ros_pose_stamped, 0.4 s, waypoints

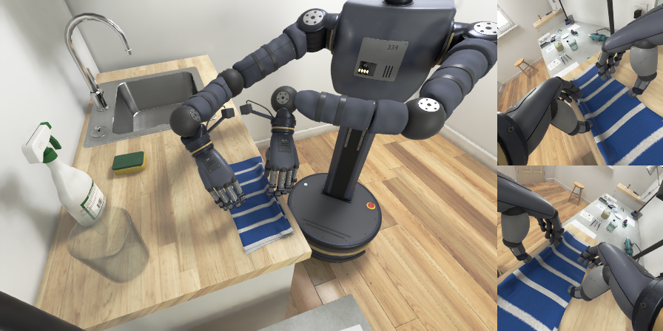R 624 -240 960, -17 17 -97, 58 81 4, 56, tips 15 11 124, 21 82 125, 4 83 125, -13 82 122, -28 85 109. L 554 -169 960, 17 -17 -97, -82 -57 -5, 56, tips 15 -11 124, 21 -82 125, 4 -82 125, -12 -82 122, -28 -85 109. Camera 972 12 1482, -61 -36 -71, -46 89 -5
right_pose: {position: {x: 0.6241, y: -0.2395, z: 0.9600}, orientation: {x: -0.301, y: -0.946, z: -0.055, w: 0.107}}
right_gripper: {position: 0.0561}
right_thumb: {thumb_x: 0.0150, thumb_y: 0.0111, thumb_z: 0.1244}
right_index: {index_x: 0.0206, index_y: 0.0819, index_z: 0.1250}
right_middle: {middle_x: 0.0043, middle_y: 0.0825, middle_z: 0.1250}
right_ring: {ring_x: -0.0126, ring_y: 0.0824, ring_z: 0.1220}
right_little: {little_x: -0.0277, little_y: 0.0850, little_z: 0.1094}
left_pose: {position: {x: 0.5545, y: -0.1688, z: 0.9596}, orientation: {x: 0.877, y: -0.465, z: 0.117, w: 0.034}}
left_gripper: {position: 0.0560}
left_thumb: {thumb_x: 0.0147, thumb_y: -0.0111, thumb_z: 0.1243}
left_index: {index_x: 0.0208, index_y: -0.0821, index_z: 0.1251}
left_middle: {middle_x: 0.0041, middle_y: -0.0823, middle_z: 0.1253}
left_ring: {ring_x: -0.0124, ring_y: -0.0824, ring_z: 0.1219}
left_little: {little_x: -0.0277, little_y: -0.0847, little_z: 0.1092}

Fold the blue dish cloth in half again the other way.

right_pose: {position: {x: 0.6210, y: -0.2308, z: 0.9273}, orientation: {x: -0.302, y: -0.946, z: -0.055, w: 0.107}}
right_thumb: {thumb_x: 0.0151, thumb_y: 0.0112, thumb_z: 0.1244}
right_index: {index_x: 0.0206, index_y: 0.0821, index_z: 0.1250}
right_middle: {middle_x: 0.0044, middle_y: 0.0826, middle_z: 0.1250}
right_ring: {ring_x: -0.0125, ring_y: 0.0823, ring_z: 0.1220}
right_little: {little_x: -0.0277, little_y: 0.0846, little_z: 0.1095}
left_pose: {position: {x: 0.5513, y: -0.1601, z: 0.9609}, orientation: {x: 0.877, y: -0.466, z: 0.117, w: 0.034}}
left_gripper: {position: 0.0563}
left_thumb: {thumb_x: 0.0148, thumb_y: -0.0112, thumb_z: 0.1243}
left_index: {index_x: 0.0207, index_y: -0.0824, index_z: 0.1249}
left_middle: {middle_x: 0.0042, middle_y: -0.0822, middle_z: 0.1253}
left_ring: {ring_x: -0.0128, ring_y: -0.0825, ring_z: 0.1218}
left_little: {little_x: -0.0276, little_y: -0.0846, little_z: 0.1093}
